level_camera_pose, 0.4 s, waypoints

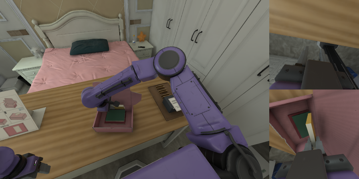R -141 520 331, 22 91 36, 2 -37 93, 15. L -414 559 14, 3 100 -7, 94 0 33, 40. Base. Head -21 48. Camera 688, 0 74 67, 100 0 0
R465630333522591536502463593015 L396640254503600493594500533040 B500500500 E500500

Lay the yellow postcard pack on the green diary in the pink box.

R465642336521591536501463593000 L397640254
